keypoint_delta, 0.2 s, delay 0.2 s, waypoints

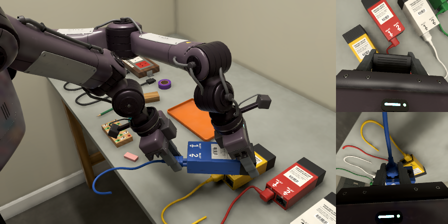R -4 530 528, 46 89 -3, 7 0 100, 25. L 177 536 530, 46 88 -4, -8 0 -100, 70. Camera 672, -3 59 81, 100 5 0

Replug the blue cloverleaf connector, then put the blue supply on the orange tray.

R505501501504498522500498473 L499498499500499511498499491
